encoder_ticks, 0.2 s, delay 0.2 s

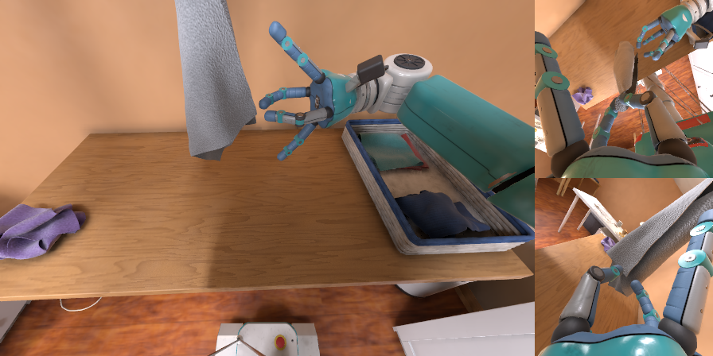R joints 29 9 -16 72 101 -84 7, 425 -5 205, -24 97 -9, 97 24 0, 21, tips 0 -10 124, 98 0 106, 0 24 123, -98 0 106. L joints 104 39 -76 91 -70 92 -1, 434 68 413, 0 0 -100, 26 -97 0, 0, tips 0 1 119, 98 0 107, 0 -11 123, -99 0 106. Torso joints 631. Base. Head 0 48. Camera 155 0 354, 67 0 -74, 0 -100 0
2374,2146,1868,2870,3196,1093,2126,21,0,-10,124,98,0,106,0,24,123,-98,0,106,3236,2494,1182,3086,1247,3094,2036,0,0,1,119,98,0,107,0,-11,123,-99,0,106,631,0,0,2048,2048,2594

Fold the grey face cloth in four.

2393,2136,1860,2843,3197,1081,2110,20,0,-10,124,99,0,106,0,24,123,-98,0,106,3236,2494,1182,3086,1247,3094,2036,0,0,-2,117,99,0,106,0,2,116,-99,0,106,631,0,0,2048,2049,2594
